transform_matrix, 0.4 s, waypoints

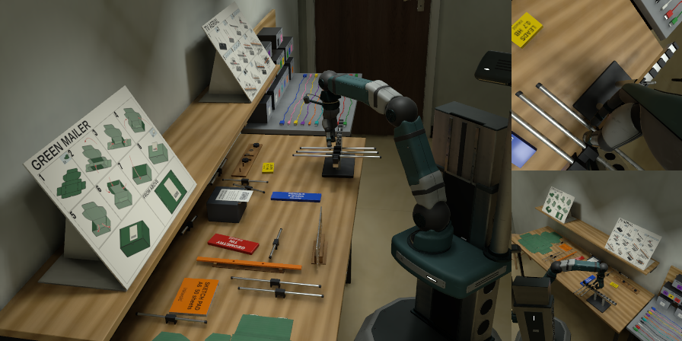R 105 -464 135, 40 53 -74, -54 -52 -66, 5, tips 15 32 125, 15 61 126, 7 43 71. Base. Camera 1300 1064 1025, -44 -77 -45, -85 52 -7
matrix: 0.738 -0.541 0.404 0.105 -0.671 -0.516 0.533 -0.464 -0.080 -0.664 -0.743 0.135; gripper: 0.005; thumb: 0.015 0.032 0.125; index: 0.015 0.061 0.126; middle: 0.007 0.043 0.071
base: 0.000 0.000 0.000

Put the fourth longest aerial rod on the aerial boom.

matrix: 0.738 -0.542 0.402 0.143 -0.670 -0.517 0.533 -0.440 -0.082 -0.663 -0.744 0.170; middle: 0.006 0.044 0.074
base: 0.000 0.000 0.001
